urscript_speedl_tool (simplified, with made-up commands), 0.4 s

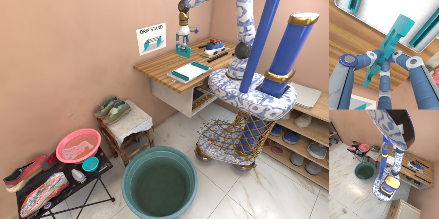R 111 395 1149, -1 100 2, -74 1 -67, 2, tips 0 -13 146, 5 5 145, -5 5 146. Base. Camera 1409, -3 64 77, 100 5 0

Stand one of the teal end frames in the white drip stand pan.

speedl(in_tool([0.137, 0.184, 0.021, 0.00, 0.00, 0.00]), a=5)
rq_move(210)
set_thumb([0.000, 0.000, 0.000])
set_index([0.000, 0.000, 0.000])
set_middle([0.000, 0.000, 0.000])
set_base([0.000, 0.000, 0.000])
